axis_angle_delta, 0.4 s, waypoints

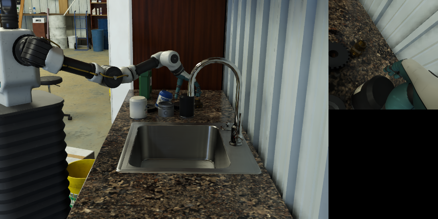R 716 -318 1020, 0 0 -100, 97 -26 0, 96, tips 15 -12 123, 21 106 124, 4 106 125, -13 107 122, -28 104 102. Camera -609 -1542 1485, 66 69 -29, 72 -69 0

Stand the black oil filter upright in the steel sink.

position: 0.0 0.0 -2.2; rotation: -0.23 -0.95 -0.22 0.1; index: 0.0 0.0 0.0; ring: 0.0 0.0 0.0
